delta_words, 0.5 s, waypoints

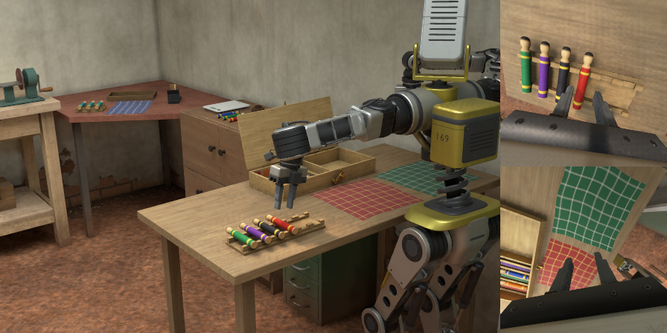R 547 592 2201, 0 100 0, 94 0 -34, 40. L 77 744 1816, -17 98 -12, 81 20 56, 37. Base. Camera 833, -1 32 95, 100 4 0

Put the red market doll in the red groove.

R right 0 L left 10 down 51 near 8 B500500500
